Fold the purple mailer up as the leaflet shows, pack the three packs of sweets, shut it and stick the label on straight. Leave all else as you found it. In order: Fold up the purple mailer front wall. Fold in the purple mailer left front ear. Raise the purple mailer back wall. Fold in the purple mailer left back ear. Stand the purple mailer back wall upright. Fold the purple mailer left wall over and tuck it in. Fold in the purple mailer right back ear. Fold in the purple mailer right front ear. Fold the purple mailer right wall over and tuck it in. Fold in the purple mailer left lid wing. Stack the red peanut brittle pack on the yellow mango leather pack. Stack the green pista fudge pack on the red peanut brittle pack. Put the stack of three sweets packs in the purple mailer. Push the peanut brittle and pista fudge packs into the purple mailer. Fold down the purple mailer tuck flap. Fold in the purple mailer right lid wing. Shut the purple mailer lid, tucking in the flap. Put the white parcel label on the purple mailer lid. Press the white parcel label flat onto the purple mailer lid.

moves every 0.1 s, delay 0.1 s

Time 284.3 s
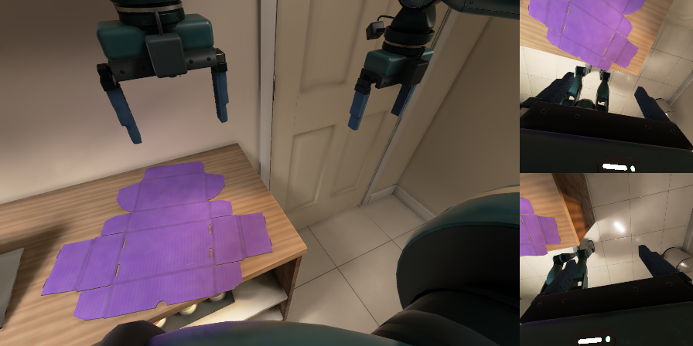C544 R568561352500600500592500538110e613510292 L480546324500600500592500538110e423501276 E478544

E586517
E551510
hold
hold
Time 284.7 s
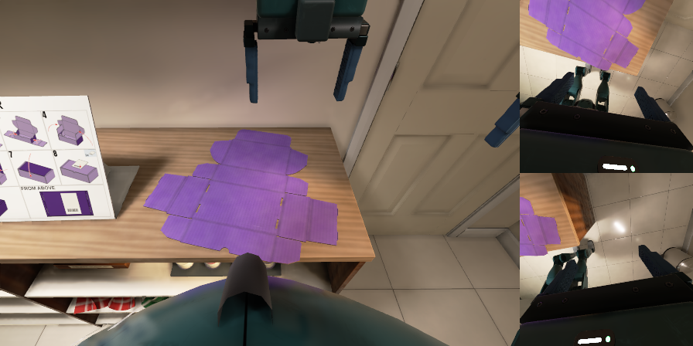C548 R607559321500600501600500503110e628509249 L514544326500600500600500503110e444500301 E498548

hold
hold
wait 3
L501501499499499499500
L505502496497497496500
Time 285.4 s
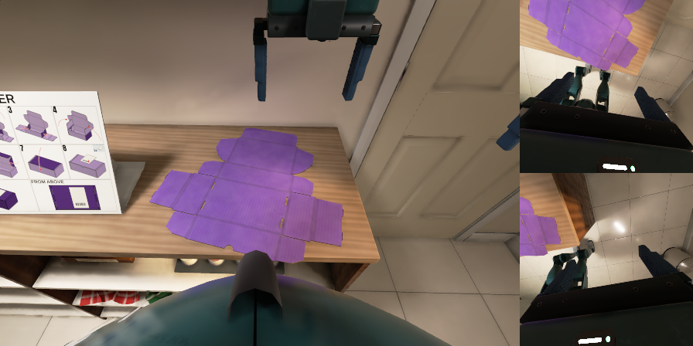C548 R608559319500600501600500501110e628509246 L516545326500600500600500502110e445500302 E499548

L509504493493495492500
L513505489490491489500e492507504
L518505485486488486500e490508504
L522502482481484483500e487512506
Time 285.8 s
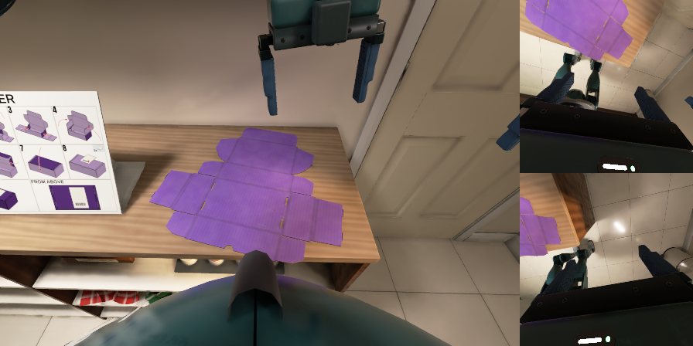C548 R608559319500600500600500501110e628509246 L521546322514598489598488513110e443502303 E499548

L525497481476480480500e485517508
L527490482472477479500e482519507
L527482484466473479500e480522507
L526474490460470480500e479525507
